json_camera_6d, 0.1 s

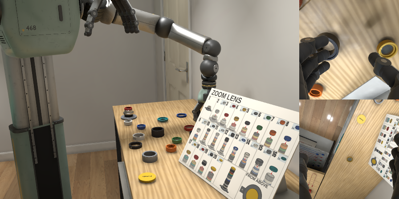R -111 -204 900, 4 97 24, 77 -19 61, 126, tips 0 -75 145, 23 74 147, 0 74 147, -23 74 147. L 256 93 1354, 3 97 24, 88 9 -47, 60, tips 0 40 145, 23 -39 146, 0 -38 146, -23 -38 146. Base. Camera 1363, -5 -97 -24
{"right": {"position": [-0.111, -0.204, 0.900], "rotation": [-0.636, -0.159, 0.755, 0.771, -0.187, 0.609], "gripper": 0.126, "thumb": [0.000, -0.075, 0.145], "index": [0.023, 0.074, 0.147], "middle": [0.000, 0.074, 0.147], "ring": [-0.023, 0.074, 0.147]}, "left": {"position": [0.256, 0.093, 1.354], "rotation": [0.480, -0.225, 0.848, 0.877, 0.087, -0.473], "gripper": 0.060, "thumb": [0.000, 0.040, 0.145], "index": [0.023, -0.039, 0.146], "middle": [0.000, -0.038, 0.146], "ring": [-0.023, -0.038, 0.146]}, "base": [0.000, 0.000, 0.000]}

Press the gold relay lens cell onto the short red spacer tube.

{"right": {"position": [-0.111, -0.204, 0.900], "rotation": [-0.636, -0.161, 0.755, 0.771, -0.188, 0.609], "gripper": 0.126, "thumb": [0.000, -0.075, 0.145], "index": [0.023, 0.074, 0.147], "middle": [0.000, 0.074, 0.147], "ring": [-0.023, 0.074, 0.147]}, "left": {"position": [0.297, 0.108, 1.318], "rotation": [0.481, -0.232, 0.846, 0.876, 0.082, -0.475], "gripper": 0.061, "thumb": [0.000, 0.041, 0.145], "index": [0.023, -0.039, 0.146], "middle": [0.000, -0.039, 0.146], "ring": [-0.023, -0.039, 0.146]}, "base": [0.000, 0.000, 0.000]}
